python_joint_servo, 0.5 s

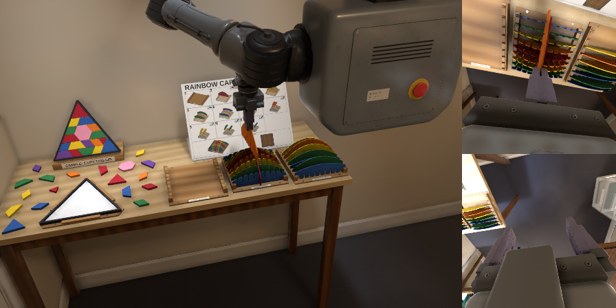R joints -26 135 17 101 -65 36 127, 465 -437 411, 0 0 -100, 0 -100 0, 94. L joints 107 36 -127 119 -60 0 -10, 402 189 192, 0 0 -100, 2 -100 0, 2. Torso joints 655. Base. Camera -777 505 840, 83 -18 -53, -23 -97 -4
right.servo_j([-0.450, 2.365, 0.302, 1.761, -1.130, 0.629, 2.213])
right.gripper.move(0.094)
left.servo_j([1.869, 0.624, -2.211, 2.073, -1.053, 0.002, -0.176])
left.gripper.move(0.002)
torso.move(0.655)
base.move(0.000, 0.000, 0.000)

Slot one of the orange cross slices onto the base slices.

right.servo_j([-0.450, 2.366, 0.303, 1.761, -1.130, 0.630, 2.214])
left.servo_j([1.824, 0.655, -2.186, 2.066, -1.074, -0.030, -0.240])
left.gripper.move(0.000)
